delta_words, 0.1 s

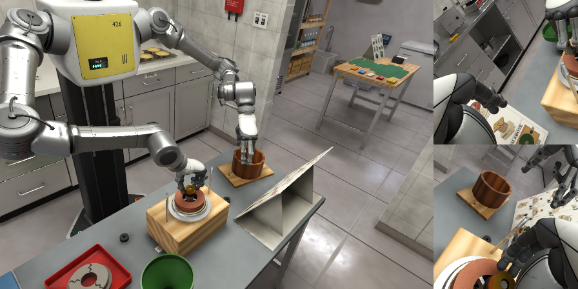R -28 652 695, 0 100 -1, 78 1 62, 35, tips 14 26 134, 26 77 135, 6 77 135, -11 44 66. L 153 601 856, 0 100 0, -20 0 98, 104, tips 9 10 133, 26 -113 135, 7 -113 135, -11 -43 72. Base. Camera 865, 6 56 83, 100 -10 0

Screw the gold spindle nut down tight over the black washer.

R right 1 up 3 near 1 tipaway 1 ccw 24 open 1t500500500i500500500m500499500r500500504 L right 0t500501500i500500500m500500500r500500500 B500500500
